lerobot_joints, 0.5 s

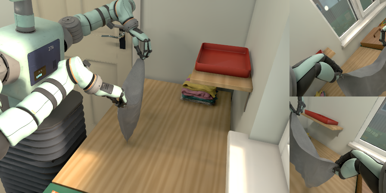R joints 68 63 -48 136 79 -85 113, 436 -72 266, 1 42 -91, 99 13 7, 0, tips 14 39 102, 18 47 104, 3 46 104. L joints 93 79 -57 132 99 -85 98, 451 140 358, 10 -18 -98, -98 18 -13, 0, tips 9 -38 102, 15 -46 105, 3 -46 104. Torso joints 230. Base. Camera 727 -720 723, -25 82 -52, 95 30 2
{"right_j1.pos": 68.3, "right_j2.pos": 62.6, "right_j3.pos": -47.6, "right_j4.pos": 135.8, "right_j5.pos": 79.2, "right_j6.pos": -85.2, "right_j7.pos": 112.7, "right_grip.pos": 0, "right_thumb_x.pos": 13.6, "right_thumb_y.pos": 38.5, "right_thumb_z.pos": 102.1, "right_index_x.pos": 18.4, "right_index_y.pos": 47.1, "right_index_z.pos": 104.5, "right_middle_x.pos": 3.4, "right_middle_y.pos": 46.1, "right_middle_z.pos": 103.7, "left_j1.pos": 93.2, "left_j2.pos": 79.3, "left_j3.pos": -56.8, "left_j4.pos": 132.4, "left_j5.pos": 99.0, "left_j6.pos": -85.1, "left_j7.pos": 98.3, "left_grip.pos": 0, "left_thumb_x.pos": 8.8, "left_thumb_y.pos": -38.0, "left_thumb_z.pos": 102.5, "left_index_x.pos": 15.4, "left_index_y.pos": -46.1, "left_index_z.pos": 105.3, "left_middle_x.pos": 3.1, "left_middle_y.pos": -46.4, "left_middle_z.pos": 104.2, "t1.pos": 230.0, "forward.pos": 0.0, "left.pos": 0.0, "turn_left.pos": 0.0}

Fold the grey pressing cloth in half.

{"right_j1.pos": 89.6, "right_j2.pos": 59.5, "right_j3.pos": -57.1, "right_j4.pos": 137.4, "right_j5.pos": 96.4, "right_j6.pos": -107.6, "right_j7.pos": 129.5, "right_grip.pos": 0, "right_thumb_x.pos": 15.2, "right_thumb_y.pos": 51.3, "right_thumb_z.pos": 96.2, "right_index_x.pos": 16.9, "right_index_y.pos": 36.6, "right_index_z.pos": 100.0, "right_middle_x.pos": 4.2, "right_middle_y.pos": 43.2, "right_middle_z.pos": 102.5, "left_j1.pos": 87.7, "left_j2.pos": 89.3, "left_j3.pos": -55.6, "left_j4.pos": 140.8, "left_j5.pos": 97.1, "left_j6.pos": -80.2, "left_j7.pos": 103.2, "left_grip.pos": 0, "left_thumb_x.pos": 14.4, "left_thumb_y.pos": -52.5, "left_thumb_z.pos": 95.8, "left_index_x.pos": 17.1, "left_index_y.pos": -33.1, "left_index_z.pos": 100.2, "left_middle_x.pos": 3.3, "left_middle_y.pos": -41.6, "left_middle_z.pos": 101.8, "t1.pos": 229.9, "forward.pos": 0.0, "left.pos": 0.0, "turn_left.pos": 0.0}
